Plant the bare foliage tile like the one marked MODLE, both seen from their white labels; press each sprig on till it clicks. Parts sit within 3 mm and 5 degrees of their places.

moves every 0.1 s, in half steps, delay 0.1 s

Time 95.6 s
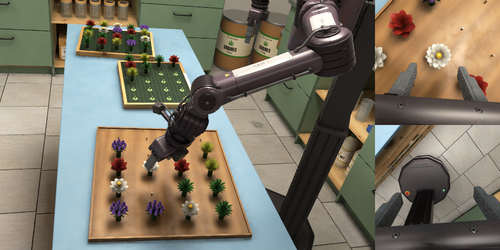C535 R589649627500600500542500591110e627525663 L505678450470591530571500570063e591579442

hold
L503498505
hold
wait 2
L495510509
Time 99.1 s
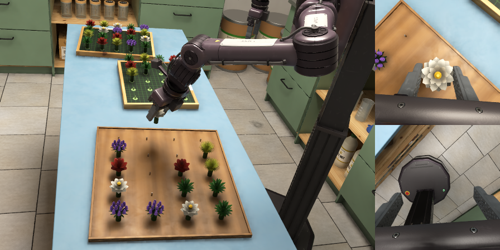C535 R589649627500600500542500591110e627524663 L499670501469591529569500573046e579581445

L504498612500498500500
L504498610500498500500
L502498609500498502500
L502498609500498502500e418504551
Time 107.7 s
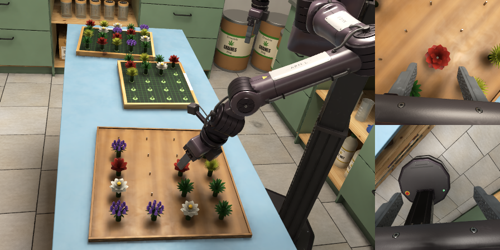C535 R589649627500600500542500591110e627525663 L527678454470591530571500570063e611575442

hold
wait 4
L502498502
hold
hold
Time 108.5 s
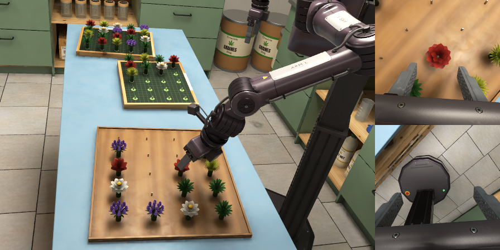C535 R589649627500600500542500591110e627525663 L527678454470591530571500571063e611575442

hold
L495510509
L487524518
L480538523
L480546523
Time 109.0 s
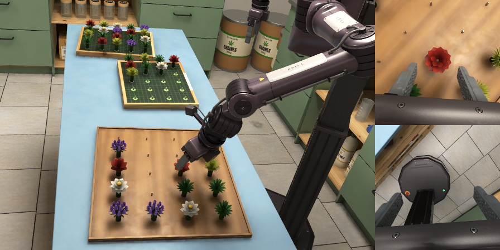C535 R589649627500600500542500591110e627525663 L525682456470591530571500571063e606577441

L487536516
L497522508
L502508502
L504500501
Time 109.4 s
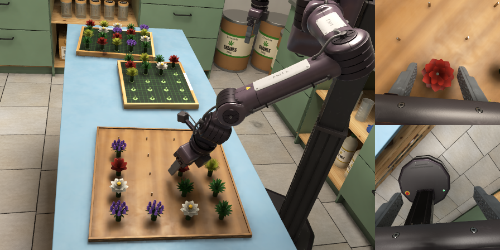C535 R589649627500600500542500591110e627525663 L522690459471591530571500571063e602579441

hold
L502498502500500500470
hold
hold
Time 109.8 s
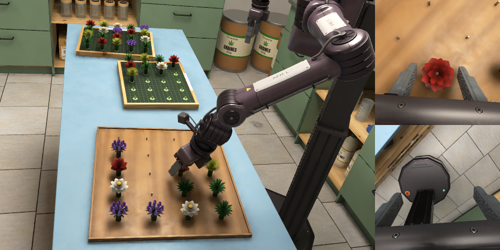C535 R589649628500600500542500591110e627525663 L522690459470591530571500571063e601579441

hold
hold
L504498501
hold
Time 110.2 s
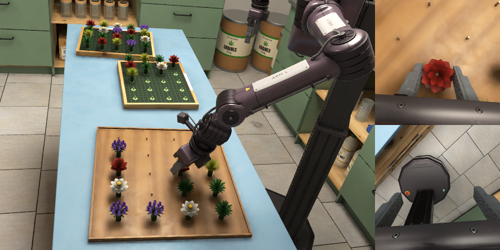C535 R589649627500600500542500591110e627525663 L522690459470591530571500571046e601579441

hold
hold
L502482500e510502497
L502462502e520498499
L501436506e528490500
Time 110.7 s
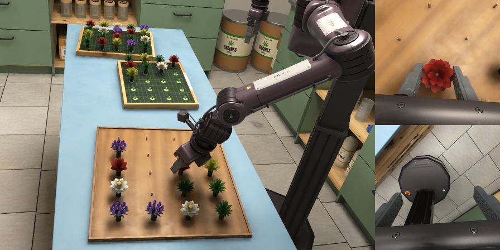C535 R589649627500600500542500591110e627524663 L521686459470591530571500571046e604579441

L502420516
L492426543
L481446574500498500500
L476472596
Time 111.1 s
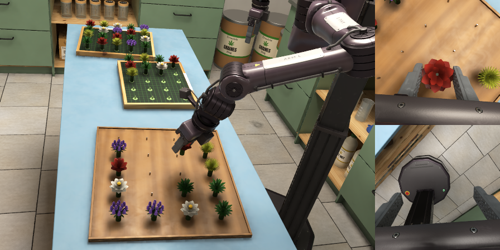C535 R589649628500600500542500591110e627524663 L519671469470591529570500571046e608576441

L473490603500498500500
L473498603
L475498603500498502500e439518503
L476498606502496502500e432518506
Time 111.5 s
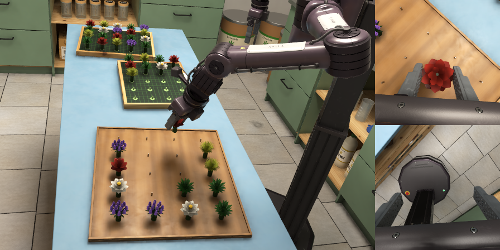C535 R589649628500600500542500591110e627524663 L513670492470591529569500572046e597579442

L477498604e421512513
L477498604500498500500e410508519
L475498603
L475498603500498500500
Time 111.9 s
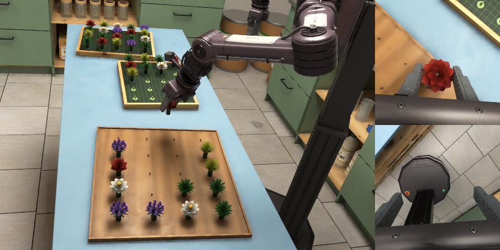C535 R589649628500600500542500591110e627525663 L507670515469591528568500574046e578581446

L475498603
L477498604500498500500
L477498604500496502500
L475498603e411504570
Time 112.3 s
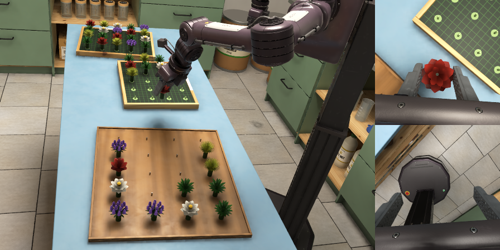C535 R589649628500600500542500591110e627524663 L500670538468591528566500575046e557583457

L475498603500498500500e415502583
L475496603500498500500e422500588
L477498604500498500500
L475498603500496502500
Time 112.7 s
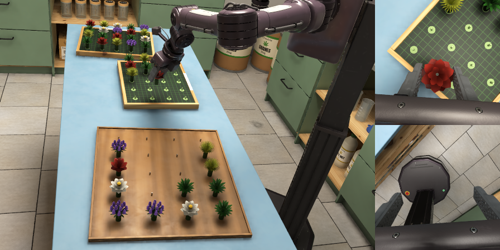C535 R589649628500600500542500591110e627524663 L494671561468591527565500576046e540583476

L477498602
L481498590500498500500
L483498574502498500500
L488496553502498500500
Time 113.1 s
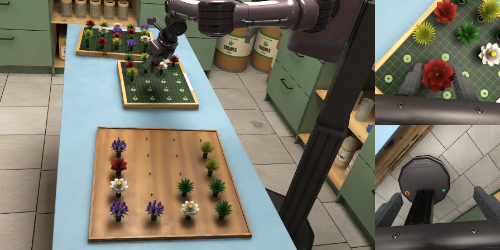C535 R589650628500600500542500591110e627524663 L489671582467591526563500578046e531585494

L493496533500498500500
L498498514
hold
hold
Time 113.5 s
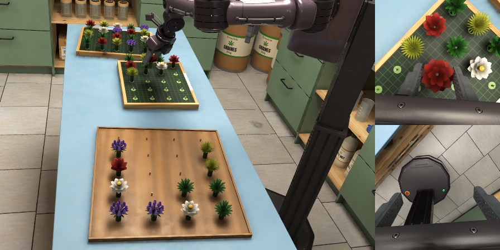C535 R589649628500600500542500591110e627524663 L487671586467591526562500578046e530586499

hold
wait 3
L502498498
hold
hold
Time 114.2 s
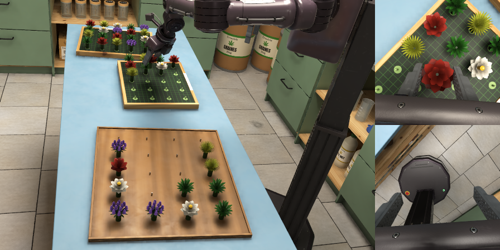C535 R589649628500600500542500591110e627524663 L487671586467591526562500578046e530586499

hold
L497526504e497508518
L493552507e497520524
L497554504e499526520
L500544500e500522514
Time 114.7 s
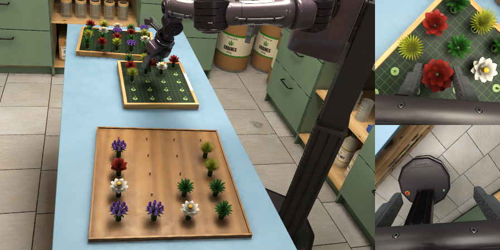C535 R589650628500600500542500591110e627524663 L486678587468591526562500578046e530589502

L502536498e500518512
L504530499e501516510
L504526501e500514512
L502528500e500514512
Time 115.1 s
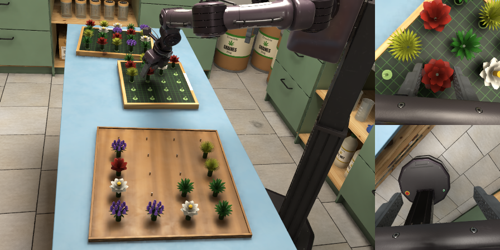C535 R589649628500600500542500591110e627524663 L486686587467591526562500578046e530592503

L502528498
L502536498
L502538498
L502534498
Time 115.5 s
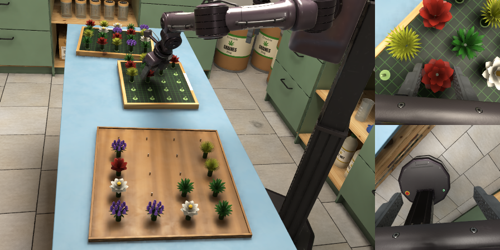C535 R590649627500600500542500591110e626524663 L486687587465590527562500578046e530593504

L502514498
L502496498
L502490498
L502490500
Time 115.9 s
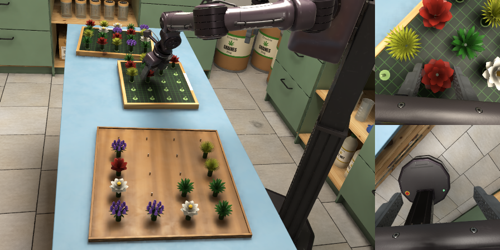C535 R588650628501600500542500591110e627525663 L486687587467591526562500578046e530593503

hold
hold
L502490500500498502513
hold
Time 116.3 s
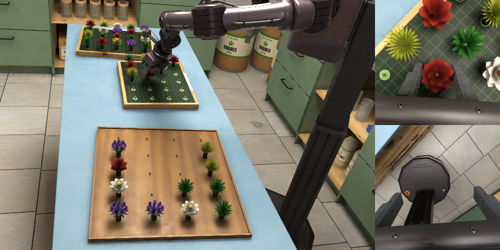C535 R589649628500600500542500591110e627524663 L486687587467591526562500578046e530593503

L502490500500500500500
hold
hold
hold
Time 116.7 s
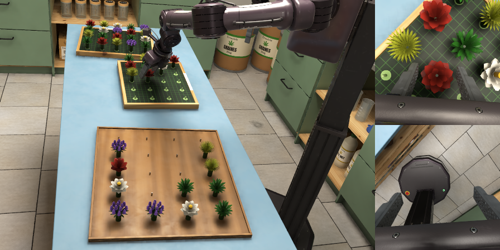C535 R589649628500600500542500591110e627524663 L486685587467591526562500579059e530592503

L502500498
L502488498
L502470498
L502450488e498472484
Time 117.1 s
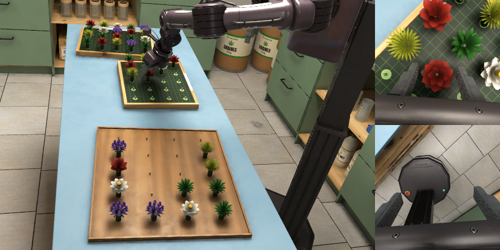C535 R589649628500600500542500591110e627524663 L486684587467591526562500579059e530591502

L500440472
L501456439500502500500
L497480409500502500504
L495494394500502500500
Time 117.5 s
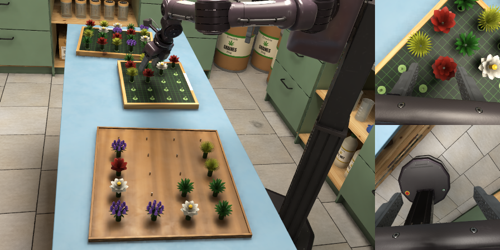C535 R589649628500600500542500591110e627525663 L486674577467591526563500578059e533586489

L495498394500504500500e536488422
L497500394
L497498396500502500500
L497500398500502500500
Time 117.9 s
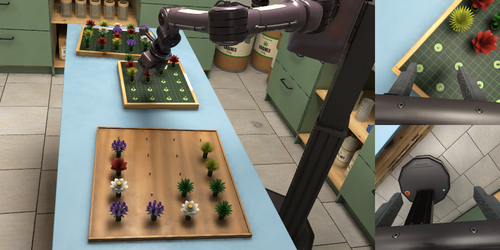C535 R589649627500600500542500591110e628525663 L484674553467591527564500577063e543584471

L497500396500504500500
L497498396
L497498396500502500500
L497498396500502500500
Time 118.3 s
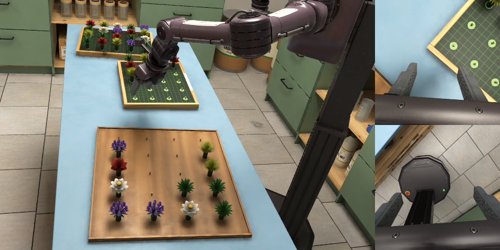C535 R589649627500600500542500591110e628525663 L483674530468591528566500575063e555583458

L495498396498502500500
L495498396498502500500
L497500398500504500500
L497500396
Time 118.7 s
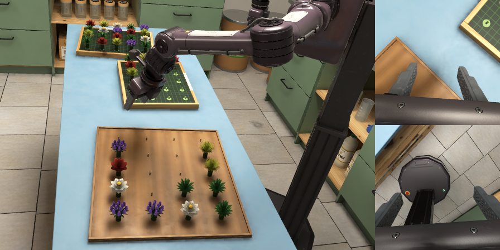C535 R589649628500600500542500591110e628525663 L482674506469591528567500574063e565583451

L497500396500502500500
L497504398500502500500
L498510403500502500500
L499514413500502500500
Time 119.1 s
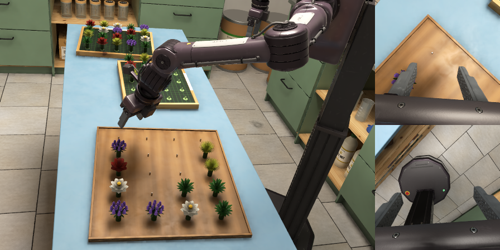C535 R589649627500600500542500591110e628525663 L480675483470591529569500572063e570582449

L498516429498504500500
L499512449
L500506470500502502500
L502502486
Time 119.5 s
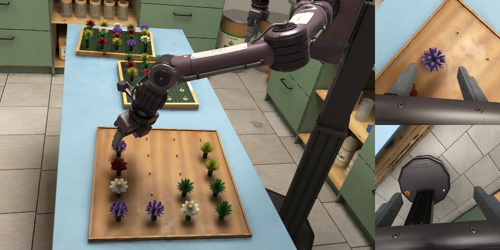C535 R589649627500600500542500591110e628525663 L479678468470591530571500571063e569582449

hold
hold
hold
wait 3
L504496503
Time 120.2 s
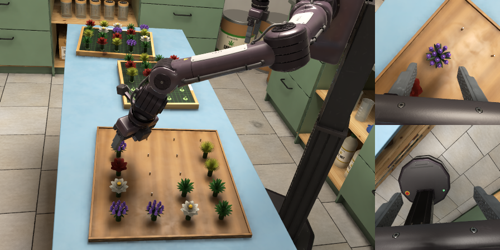C535 R589649627500600500542500591110e628525663 L480678467470591530571500570063e569583449

hold
L502496502
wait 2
L495510509
L487524518
L483536522e458508522
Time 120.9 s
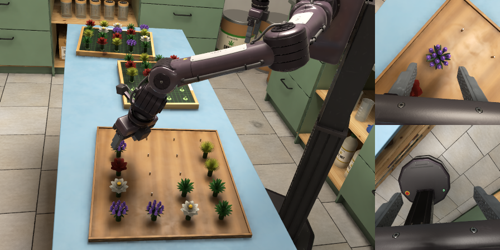C535 R589649627500600500542500591110e628525663 L478680469470590530571500570063e567583451

L482544524e458508526
L487538516e467508521
L495524507
L502506502
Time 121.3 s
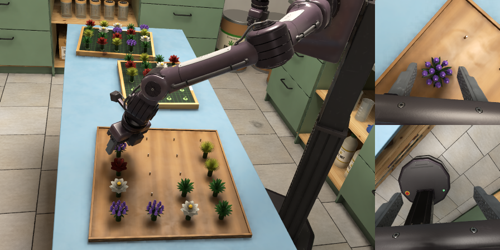C535 R589650628500600500542500591110e627524663 L474689473470591530571500570063e560585455

L506500501
hold
L502498502500500500470
hold
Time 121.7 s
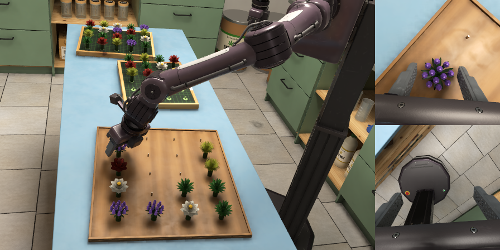C535 R589649627500600500542500591110e627524663 L474690473470591530571500570063e560585455

hold
hold
hold
hold
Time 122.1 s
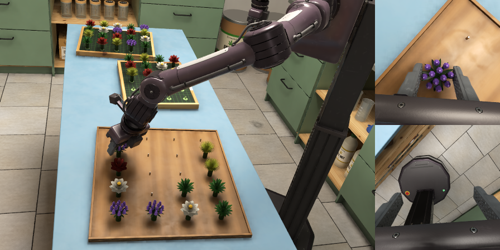C535 R589649627500600500542500591110e627524663 L474690473470591530571500570046e560585455

hold
hold
L502482500
L504462501
L503436505
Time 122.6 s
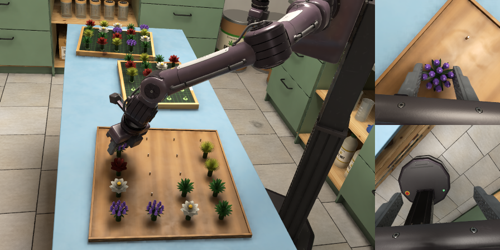C535 R589649628500600500542500591110e627524663 L474688473470591530571500570046e562584454

L504418515
L504426545
L503444577500498498500
L502470597500496500500
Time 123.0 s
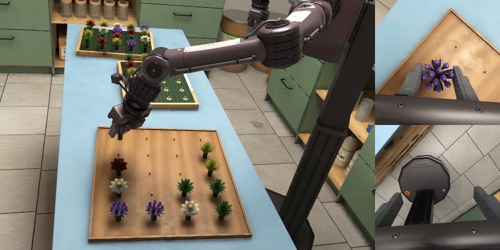C535 R589649627500600500542500591110e627524663 L474672480470590530571500571046e565582451

L501490605500496500500
L502498607500496500500
L504500608
L504498608500498500500
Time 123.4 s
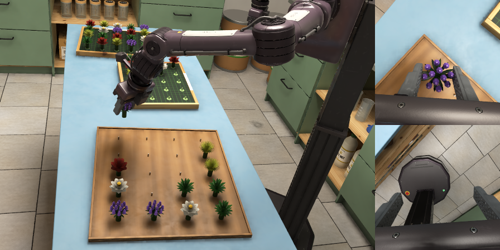C535 R589649628500600500542500591110e627524663 L474670503469591529568500573046e560582455

L504498608500496500500e452498535
L505498606e447494543
L503496606500498502500
L504498608500496500500
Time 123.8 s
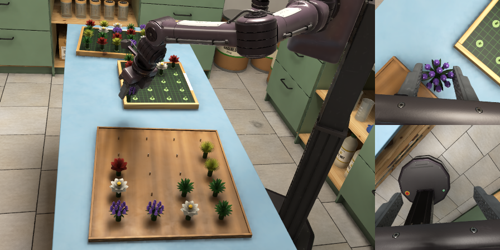C535 R589649628500600500542500591110e627524663 L474670527469591528567500574046e549582464

L504500608500496500500
L503500606500496500500
L503498604
L504496594500498500500e460502567
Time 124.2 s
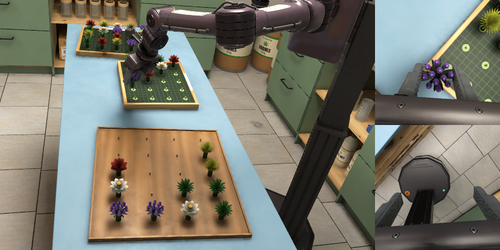C535 R589649628500600500542500591110e627524663 L475671551468591527564500576046e539584478

L505498578500496502500e466498564
L504498555502496502500
L503496533
L502496514500498500500
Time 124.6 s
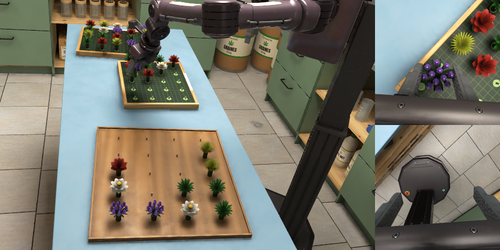C535 R589650628500600500542500591110e628525663 L475671566467591527562500578046e534584487

hold
hold
hold
L504500501
hold
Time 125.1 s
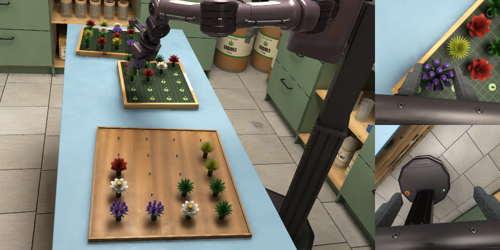C535 R589649628500600500542500591110e628525663 L475671567467591526562500579046e533584488

hold
L504500499
hold
hold
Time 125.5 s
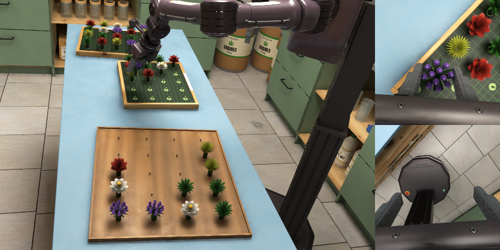C535 R589649628500600500542500591110e628525663 L475671567467591526562500578046e534584488

hold
L500524502
L497550504
L499554504
L500544502
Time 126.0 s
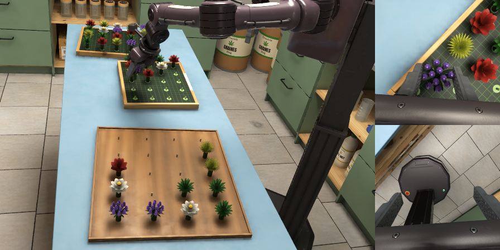C535 R589649628500600500542500591110e628525663 L474679568467591526562500578046e533588490

L502534500
L504528499
L504526501
L504526501
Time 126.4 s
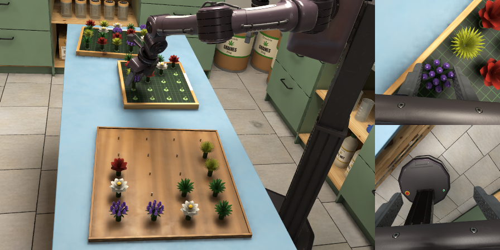C535 R589649628500600500542500591110e628525663 L474687568467591526562500578046e533591492

L504530501
L504538499
L504538501
L504536499
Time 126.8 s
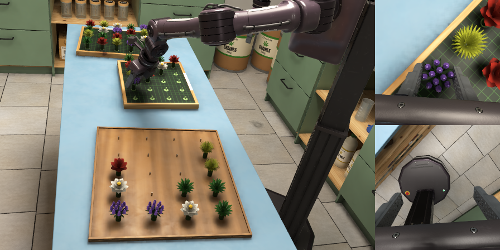C535 R590649627500600500542500591110e627525663 L474687568465590527562500579046e533592492

L504516499e497498510
L504496499e497488504
L504492501
hold
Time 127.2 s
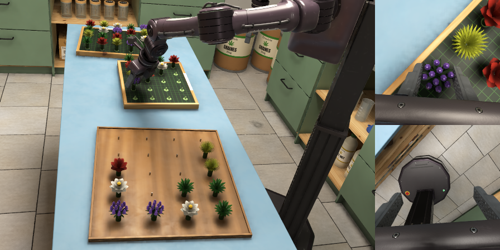C535 R588650628501600500542500591110e627525663 L474687568467591526562500579046e533590492

hold
L504492501500500500513
hold
hold
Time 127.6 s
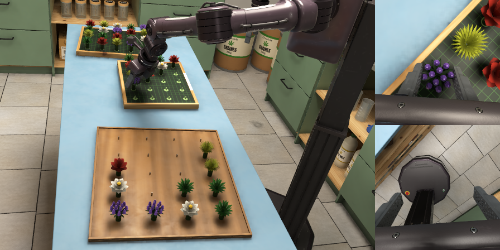C535 R589649628500600500542500591110e627524663 L474687568467591526562500579046e533590492

hold
hold
hold
hold
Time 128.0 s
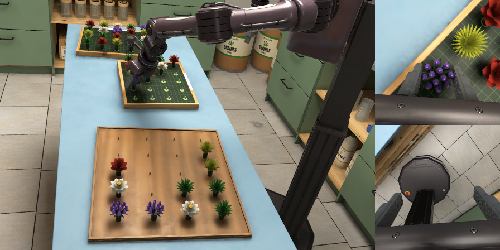C535 R589649628500600500542500591110e627524663 L474687568467591526562500579052e533590492

L504498499
L502494500
L502482500
L505464495
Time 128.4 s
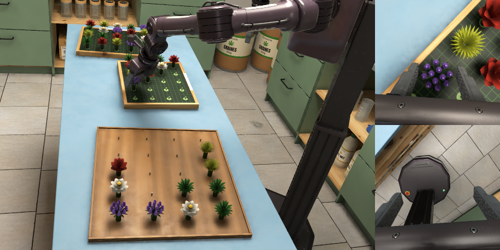C535 R589649628500600500542500591110e627524663 L474685568467591526562500579059e533589491

L512444488
L529446470
L549468442500502500500
L562484424500504500504
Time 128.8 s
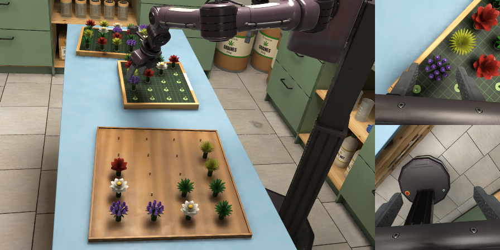C535 R589649628500600500542500591110e627524663 L478675563467591526562500578059e537585480

L567494419e550490424
L566500421500502498500e555492427
L564500422500504498500e563496428
L566500423500504500500e571494432
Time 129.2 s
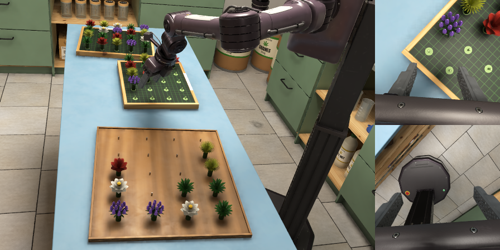C535 R589649627500600500542500591110e627524663 L493674545468591527564500577063e551584462

L566500421
L566500421500502500500
L568500421500504500500
L566498421500504500500
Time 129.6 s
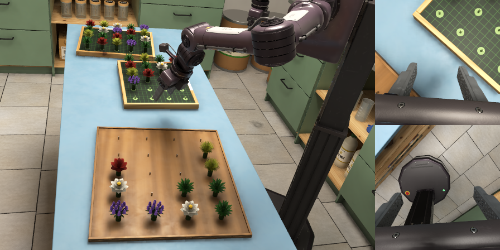C535 R589649627500600500542500591110e627524663 L507674527468591528565500576063e571582448

L566500421e603490462
L566500423500502500500e607490471
L566498423500504500500e604488481
L566498423e604482491
